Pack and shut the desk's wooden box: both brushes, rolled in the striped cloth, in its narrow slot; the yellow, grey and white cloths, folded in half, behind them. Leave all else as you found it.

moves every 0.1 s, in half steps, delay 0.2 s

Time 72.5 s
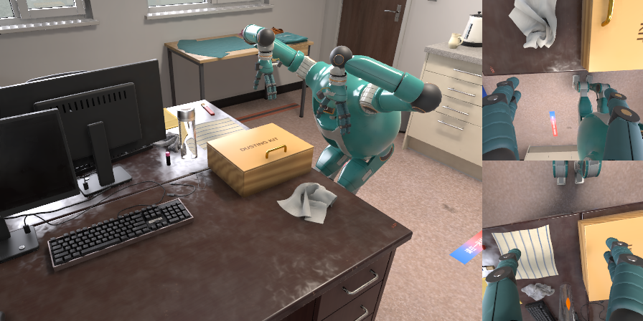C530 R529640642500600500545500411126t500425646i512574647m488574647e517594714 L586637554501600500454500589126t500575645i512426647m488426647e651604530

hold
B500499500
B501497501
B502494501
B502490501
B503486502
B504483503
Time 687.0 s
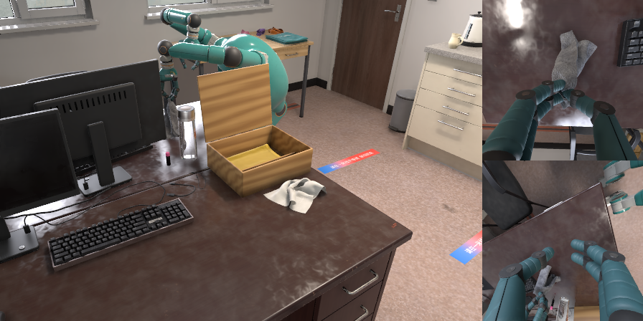C530 R433641743484598489597518518026t500478646i512521647m488521647e399588809 L418659672500600500417500445000t500508645i512497646m488497647e492609669

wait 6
R496500501498498498500 L501494504
R490500502495494495500 L502484510500500502500
R482502504492492492500 L502472516502500502500
R477504505490488490500 L501464522504500501500e504480507
R470504505487486487500 L502456526505500503500
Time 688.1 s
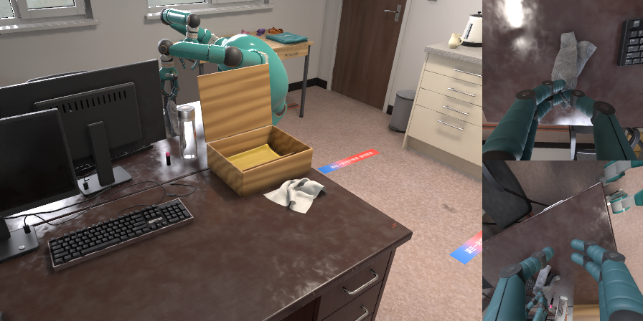C530 R432641743486598487597517520026t500478646i512521647m488521647e398589811 L419658673500600500417500445000t500508645i512497646m488497647e493609669

R466504504486484485500 L504452528
R466506504484482485500 L505450530505500503500
R466508502484482485500 L505450530505500503500
R465510500484482485500 L504448526505500503500
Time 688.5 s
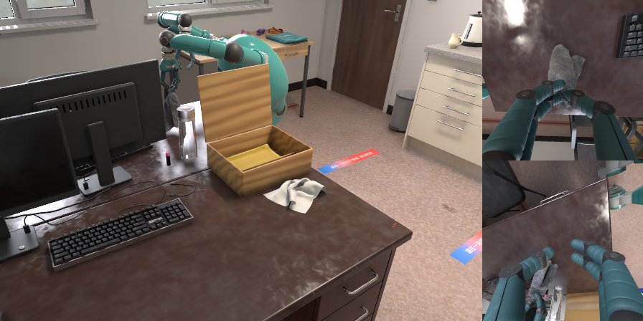C530 R426642744497597477595510528026t500478646i512521647m488521647e391596821 L419649678498600503417500445000t500508645i512497646m488497647e493604670

R467510497484482485500 L503450524505500503500
R468510495484484485500 L505452523505500503500
R470510493484486483500t500499500i500501500m500501500 L505450521505500503500
R471510490480488484500e490532537 L504450520507500503500
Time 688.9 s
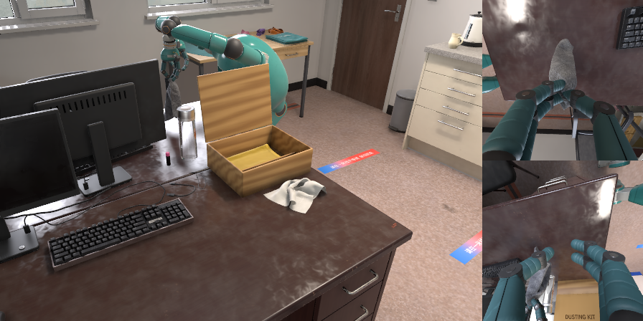C530 R419644744512593466591503541026t500478646i512521647m488521647e386605831 L420638684496600506417500445000t500508645i512497646m488497647e494600672

R471512488476492485500 L504452520507500503500
R469514489477496487500 L506452519507500503500
R469516489476496485500 L506452519507500505500
R471516488476494485500 L504454518507500505500
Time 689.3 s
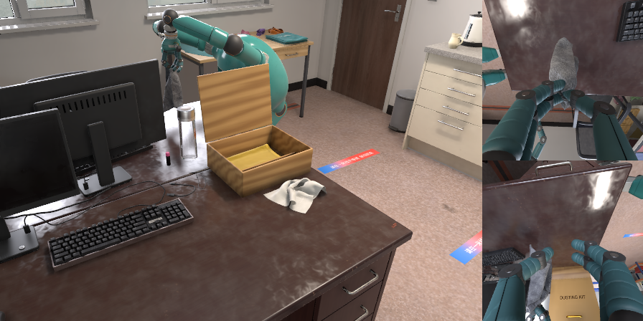C530 R413646741526585454587500549027t500477646i512522647m488522647e383613839 L421627689493599511417500444000t500508645i512497646m488497647e494596674

R468518487477496487500 L505454515505500503500
R468520487477496487500 L505454515505500503500e503478514
R470520486476496485500t500499500i500501500m500501500 L505456515507500505500
R473518488478496486500 L505460511507500505500
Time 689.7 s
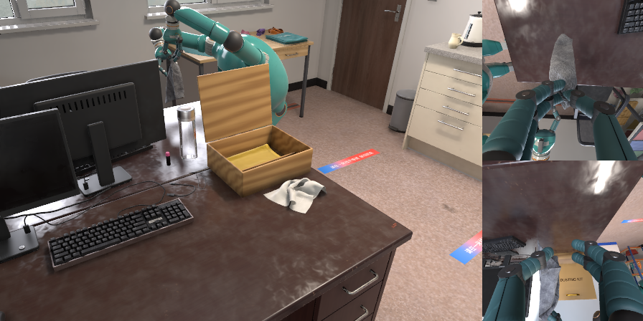C530 R406649738536572441585499552027t500477646i512522647m488522647e381623845 L422616693490598515417500444000t500508645i512497646m488497647e494593676

R475516489481496490500 L504466507505500503500
R482512492486498493500 L503474505502500502500
R489508496490500494500 L503484503502500502500
R495504497 L500492502
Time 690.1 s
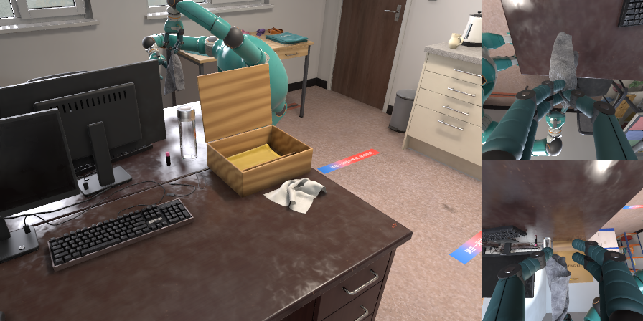C530 R400653735545558432584500555029t500477646i512522647m488522647e381632848 L423607695487597520417500444000t500508645i512497646m488497647e494589679

Re500494502 L500498500
R500500500
hold
hold
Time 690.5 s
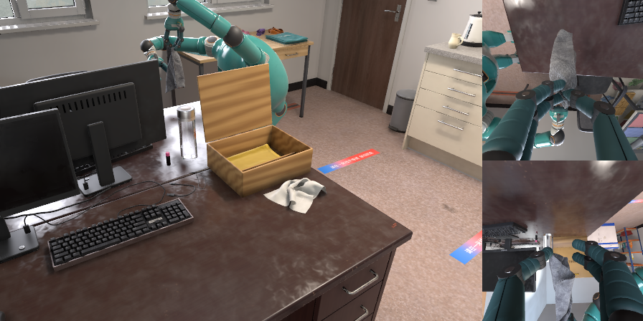C530 R399654735546554430584500555029t500476646i512523647m488523647e381634848 L423605696487597521417500444000t500508645i512497646m488497647e494589679

hold
hold
hold
hold
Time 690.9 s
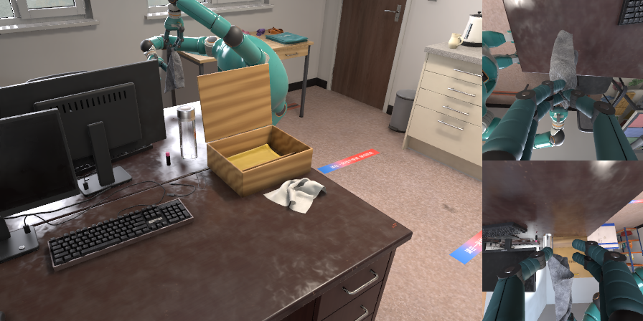C530 R399654735546554430584500555029t500476646i512523647m488523647e381634848 L423605696487597521417500444000t500508645i512497646m488497647e494589679

hold
hold
hold
hold
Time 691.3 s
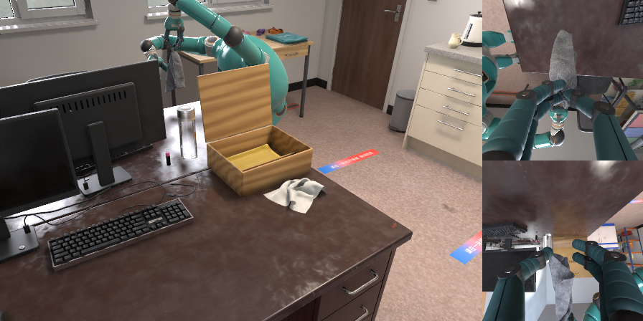C530 R399654735546554430584500555029t500476646i512523647m488523647e381634849 L423605696487597521417500444000t500508645i512497646m488497647e494589679

hold
hold
hold
hold
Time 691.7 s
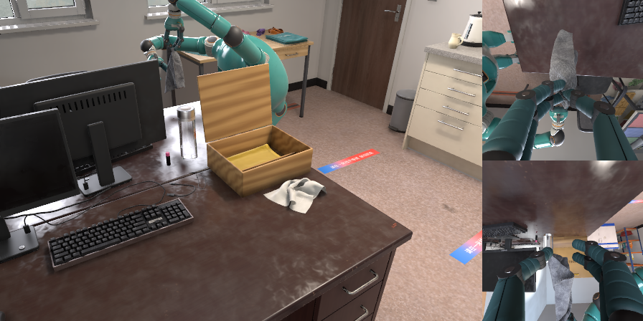C530 R399654735546554430584500555029t500476646i512523647m488523647e381634849 L423605696487597521417500444000t500508645i512497646m488497647e494589679

hold
hold
L500500500500504500500
R500502500500498500500 L500500500500508500500
R500506500 L500502500500514500500
